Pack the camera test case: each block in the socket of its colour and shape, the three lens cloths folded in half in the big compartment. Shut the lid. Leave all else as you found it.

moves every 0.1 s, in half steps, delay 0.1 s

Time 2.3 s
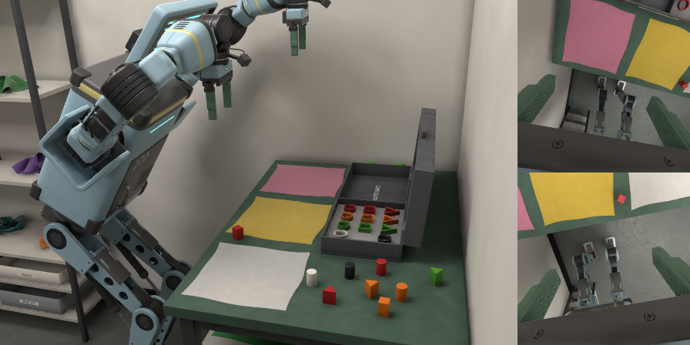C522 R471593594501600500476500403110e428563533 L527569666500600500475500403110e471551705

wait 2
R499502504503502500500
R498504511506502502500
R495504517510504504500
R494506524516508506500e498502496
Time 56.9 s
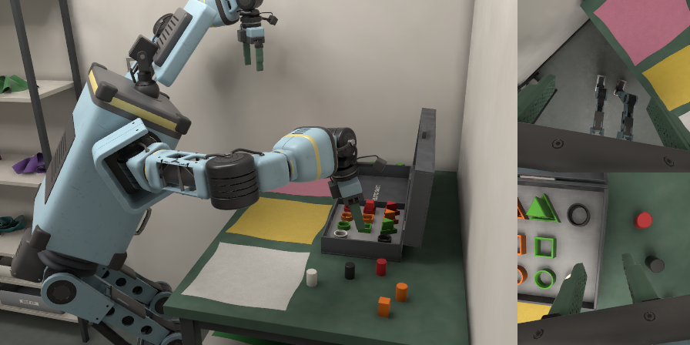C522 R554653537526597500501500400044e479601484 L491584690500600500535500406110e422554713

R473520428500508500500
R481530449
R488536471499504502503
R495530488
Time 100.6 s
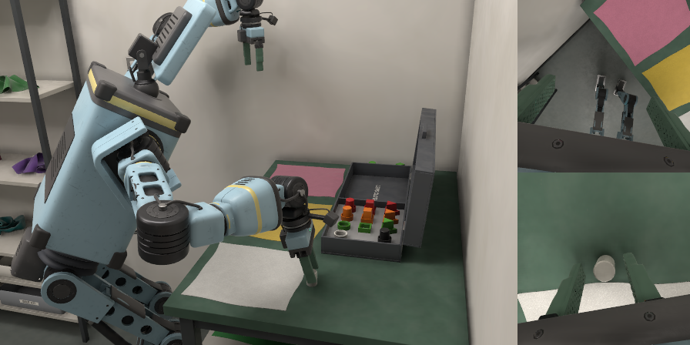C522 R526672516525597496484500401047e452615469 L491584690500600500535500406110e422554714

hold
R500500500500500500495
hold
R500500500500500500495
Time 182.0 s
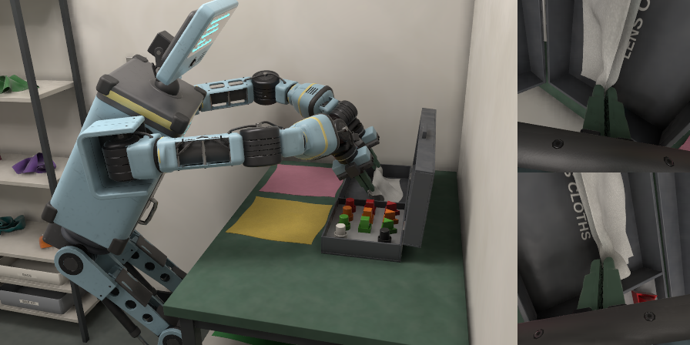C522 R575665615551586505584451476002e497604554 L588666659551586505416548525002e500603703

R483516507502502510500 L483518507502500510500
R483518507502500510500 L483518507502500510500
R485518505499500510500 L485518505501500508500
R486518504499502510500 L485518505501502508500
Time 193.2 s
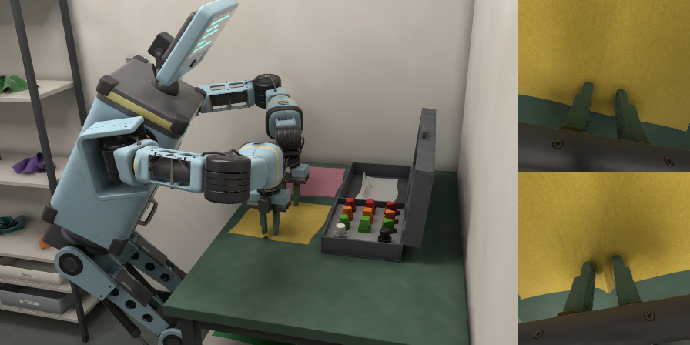C522 R501678579500600500594500467021e480605506 L515679623500600500406500533030e502605697

L500504500
R499504502499500502497 L500504500500500500505
hold
hold
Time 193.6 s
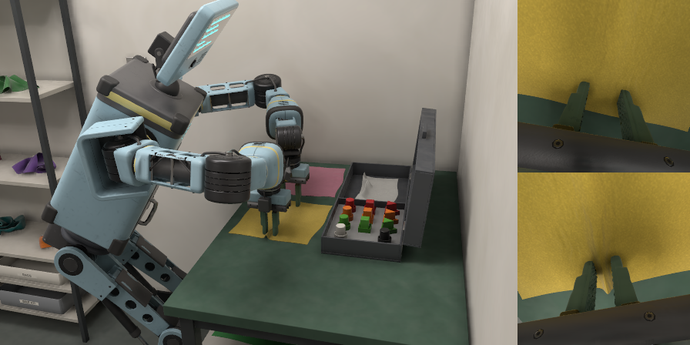C522 R501678579500600500594500467019e481605506 L515679623500600500406500533035e502605697

hold
R497504500500500500493 L499504502500500500504
hold
hold
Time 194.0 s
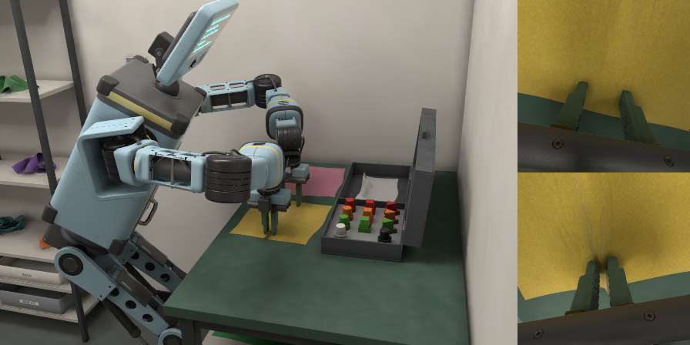C522 R500678579501600499594499467012e481605506 L515679623500600500406500533039e502605697

R498504499502500501500
R498504499502500501497 L499504502500500500504
R498504499500500500505
hold
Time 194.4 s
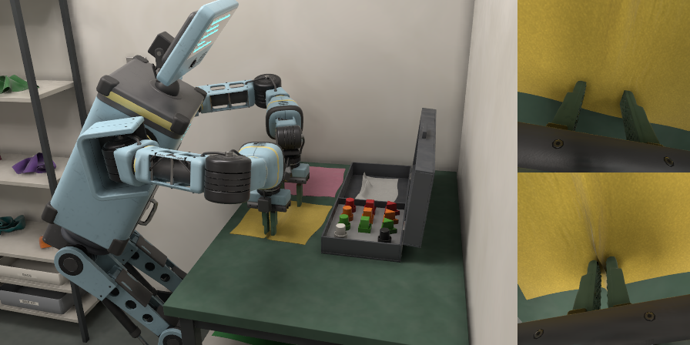C522 R501678579501600500594499467008e481605506 L515678623500600500406500533042e502605697

hold
R499504502500500503504 L499504502500500500504
hold
R500504500500500500500
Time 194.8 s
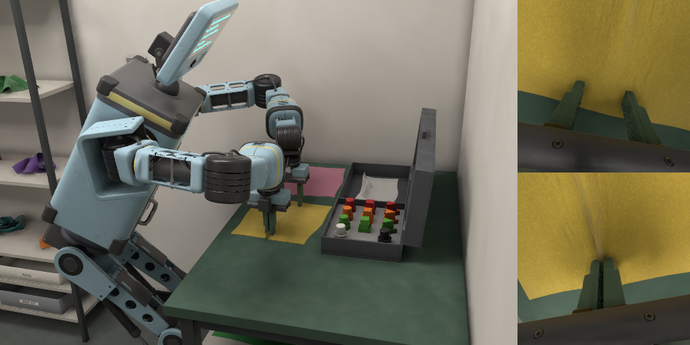C522 R500678579500600500594500467003e481605506 L515678623500600499405501533046e502605697

hold
R500504500500500500490
hold
hold
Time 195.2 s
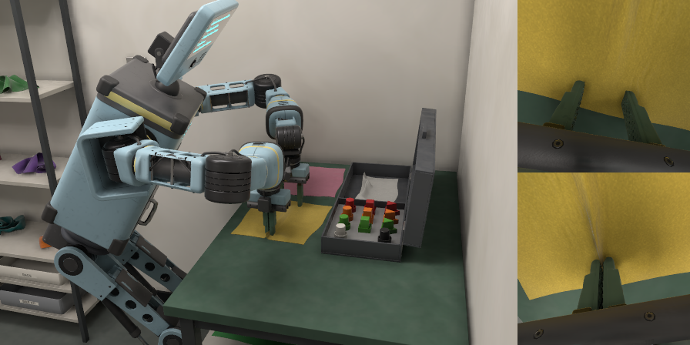C522 R500678579500600500594500467002e481605506 L515678623500600499405501533046e502605697

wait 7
R500502500
R500498500
R500494500
R500488500
R498486499
R498486499
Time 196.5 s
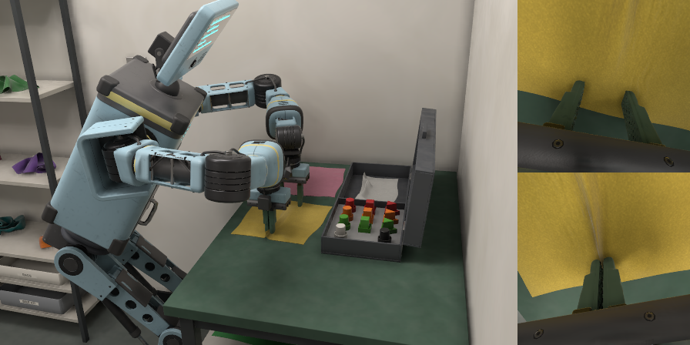C522 R500676579500600500594500467002e481604506 L515678623500600499405500533046e502605697

R500486500
R500488500
R500490500
R500492500
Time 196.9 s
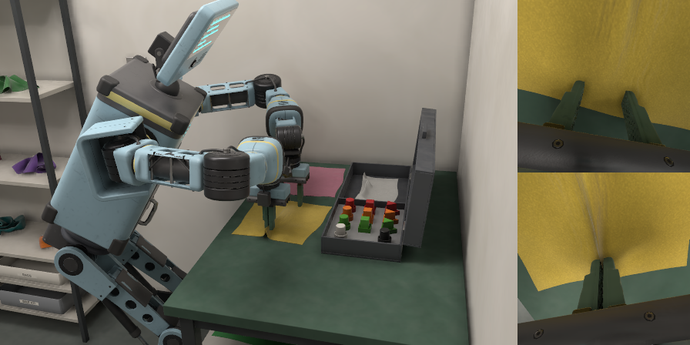C522 R500673579500600500594500467002e480603505 L515678623500600499405501533046e502605697

R501494498
R501496498
R500498500
hold
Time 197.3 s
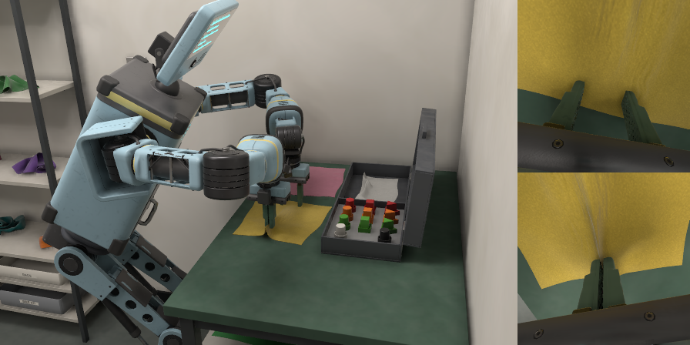C522 R500672579500600500594500467002e480602505 L515678623500600499405501533046e502605697

hold
L497506500502502501500
hold
L497506503502500501500
hold
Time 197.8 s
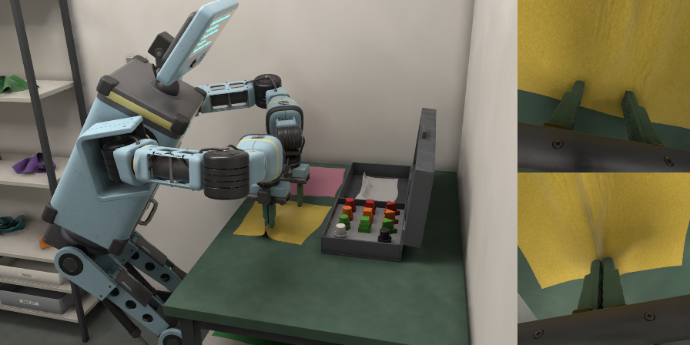C522 R500672579500600500594500467002e480602505 L515679623500600500406500533046e502605697

L499506502502500501494
hold
L499506502500500500490
hold
L499506502500500500506
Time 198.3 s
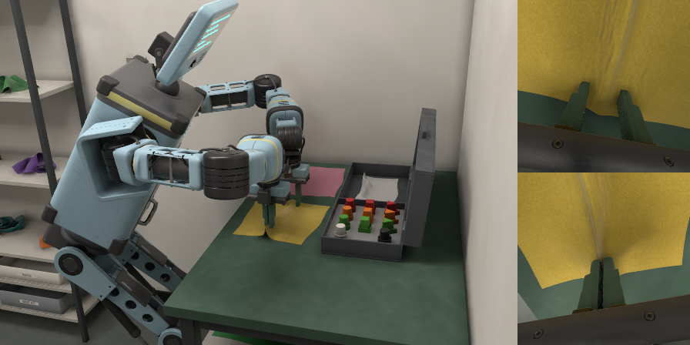C522 R500672579500600500594500467002e480602505 L515679623500600500406500533033e502605697

hold
hold
hold
hold
hold
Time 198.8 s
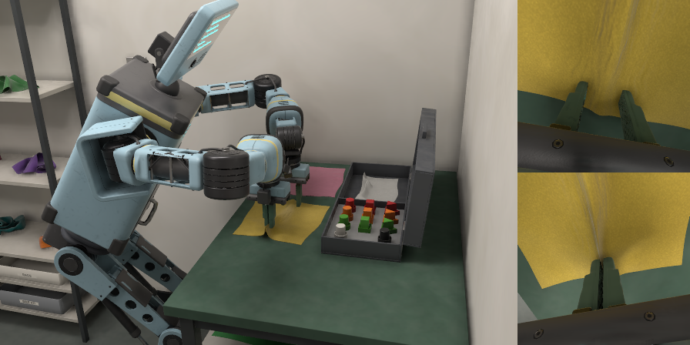C522 R500672579500600500594500467002e480602505 L515679623500600500406500533039e502605697

L499506502502500501496
hold
hold
hold
L499506502499500502497
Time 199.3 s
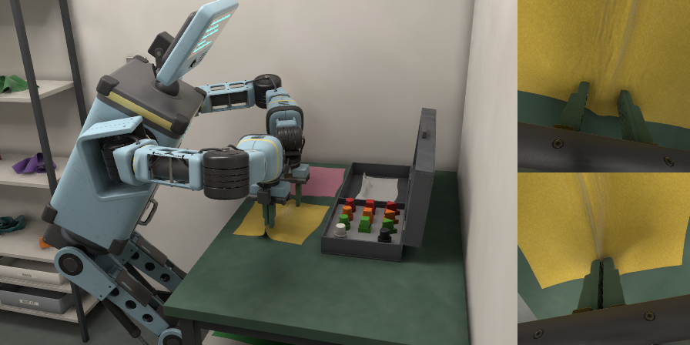C522 R500672579500600500594500467002e480602505 L515679623500600501406499533035e502605697

hold
hold
hold
L499506502502500501496
hold
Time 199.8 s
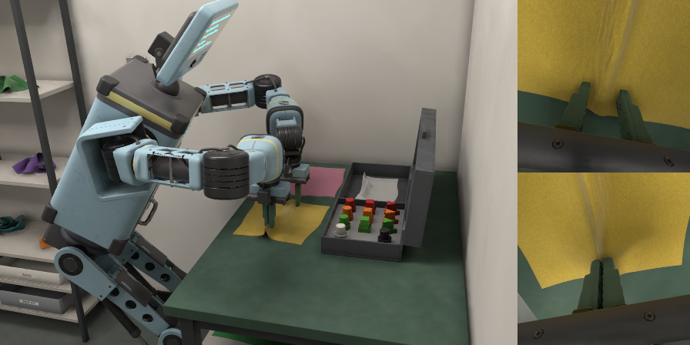C522 R500672579500600500594500467002e480602505 L515679623499600500406499533030e502605697

hold
L499506502500500500500
L499506502500500500496
hold
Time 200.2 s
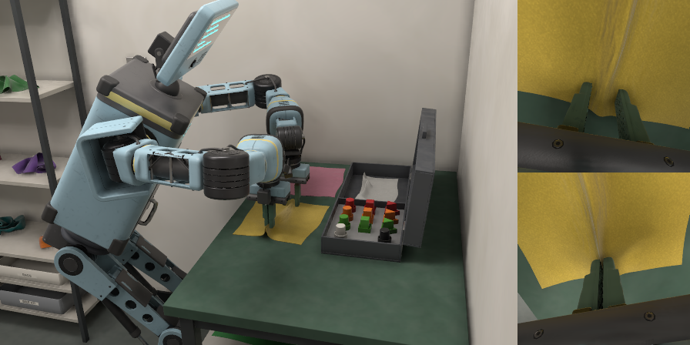C522 R500672579500600500594500467002e480602505 L515679623500600500406500533029e502605697

L499506502
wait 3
L499506502500500500495
hold
hold
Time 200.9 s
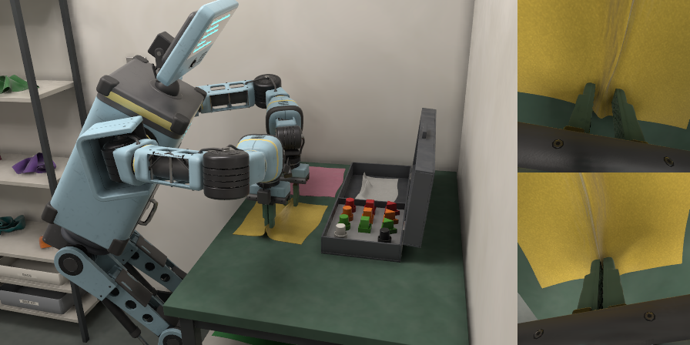C522 R500672579500600500594500467002e480602505 L515679623500600500406500533022e502605697

hold
L500506500502500501496
hold
hold
hold
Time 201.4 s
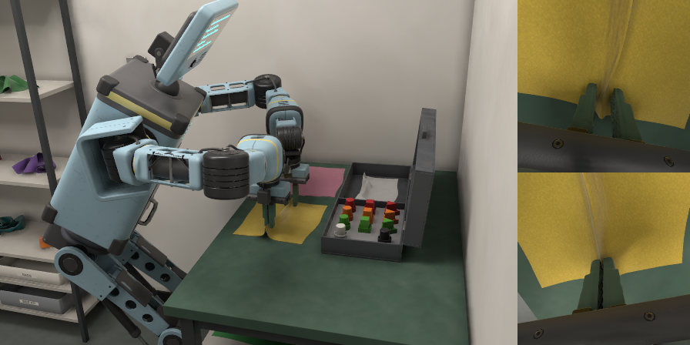C522 R500672579500600500594500467002e480602505 L515679623499600500406499533018e502605697

L499506502500500500494
hold
hold
hold
L499506502499500502496
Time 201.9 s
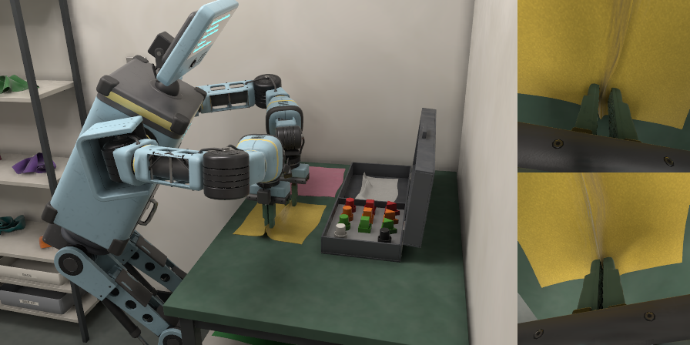C522 R500672579500600500594500467002e480602505 L515679623500600500406500533013e502605697

hold
hold
hold
L499506502502502501497
hold
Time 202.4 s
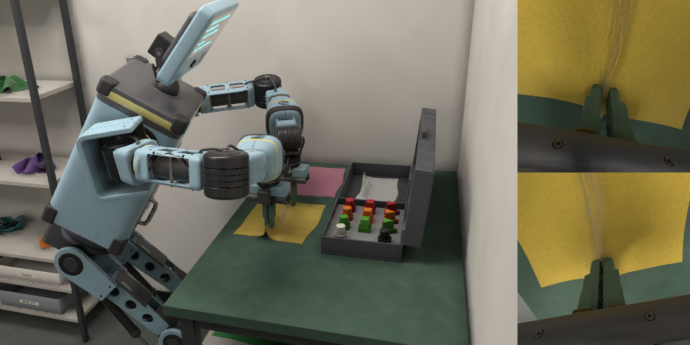C522 R500672579500600500594500467002e480602505 L515679623499600500406500533003e502605697

L502506501500500500504
hold
L499506502500500500495
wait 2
L500506500502500501500
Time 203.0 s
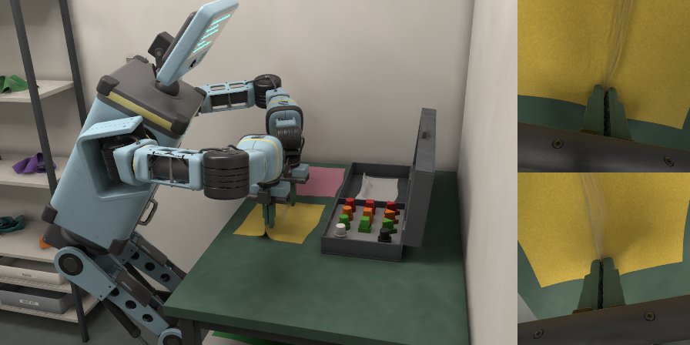C522 R500672579500600500594500467002e480602505 L515679623500600500406500533003e502605697

hold
hold
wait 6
R500498500500498500500 L499502502500498500500
R500496500500496500500 L499496502498496499500
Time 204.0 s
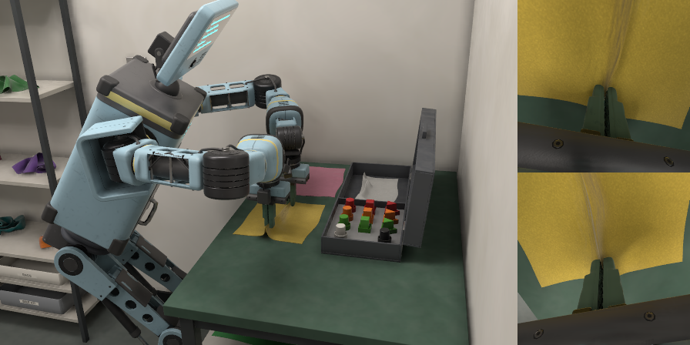C522 R500672579500600500594500467002e480602505 L515679623499600500406499533002e502605697

R501494498e498492499 L500488500
R500492500e498490499 L500480500
R500492500e500492503 L500480500
R500492500 L500480500
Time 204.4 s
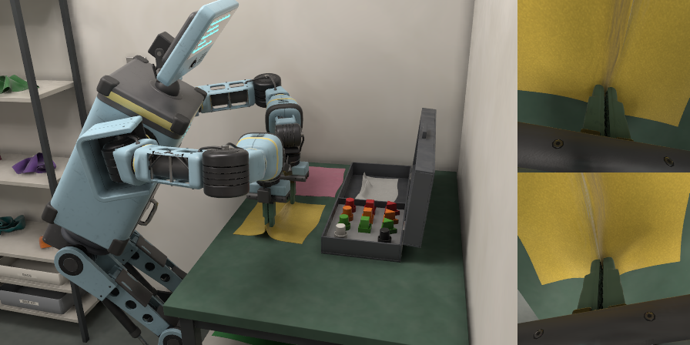C522 R500671579500600500595500469002e480601505 L515676624500600500405500531002e501604698

R500492500 L500480500
R500490500 L502478501
R500488500 L502476501
R501484498 L500472500
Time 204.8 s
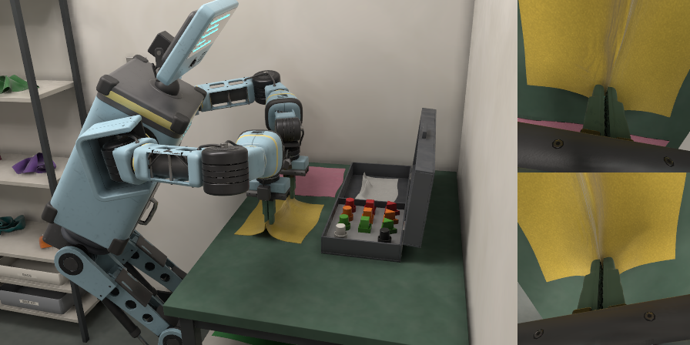C522 R500668579500600500595500469002e480599505 L515671624500600500405500531002e501601698

R503472500 L501464498e497474500
R506460500 L504456498
R504454498 L504452498
R504452498 L504450498
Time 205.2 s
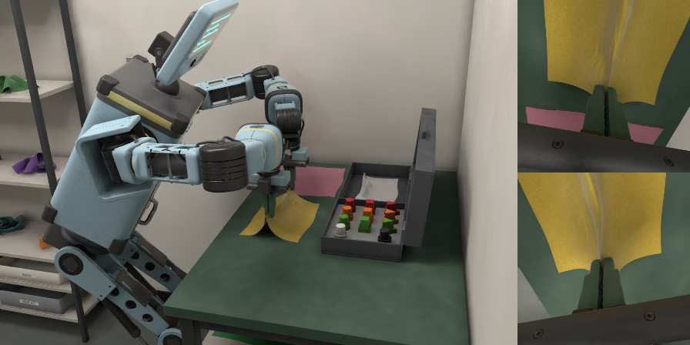C522 R501663579500600500595500469002e479597505 L516664623500600500405500531002e501597698

R506452500 L506452500
R506450500e493472499 L506450500
R507450498e493470502 L504450498
R507452498 L504450498
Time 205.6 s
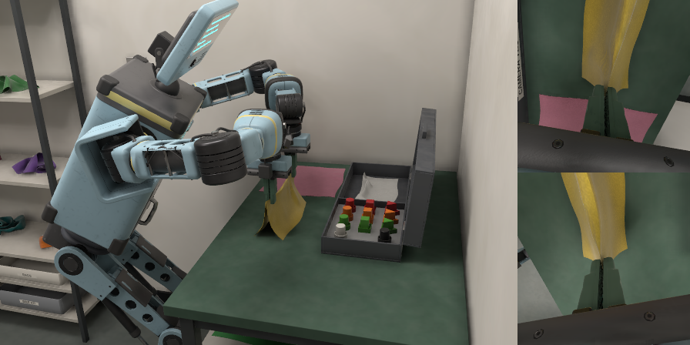C522 R502652578500600500595500469002e478592505 L517653623500600500405500531002e500592698

R507452501 L508452499
R513450501 L513450501e494474495
R523450504501500498500 L523450504501500498500e492470493
R536454508502500494500 L535454509502500494500
